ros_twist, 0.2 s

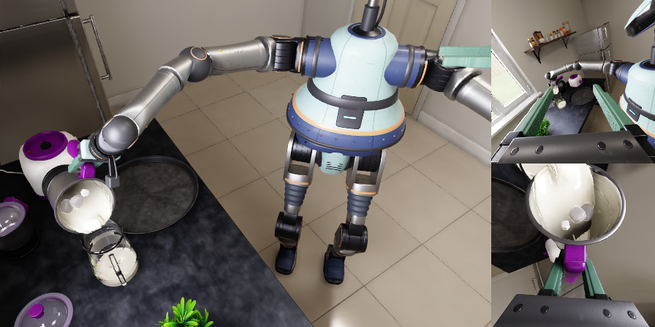R 523 -652 323, -10 -71 -70, 61 -60 52, 27. L 364 115 627, -13 -98 -17, -95 17 -26, 80. Camera 1047 -122 956, -69 -15 -70, -21 98 0

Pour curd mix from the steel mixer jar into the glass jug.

right_twist: {linear: {x: 0.001, y: 0.003, z: 0.002}, angular: {x: -0.02, y: 0.02, z: 0.00}}
right_gripper: {position: 0.000}
left_twist: {linear: {x: 0.000, y: 0.000, z: 0.000}, angular: {x: 0.00, y: 0.00, z: 0.00}}
left_gripper: {position: 0.080}
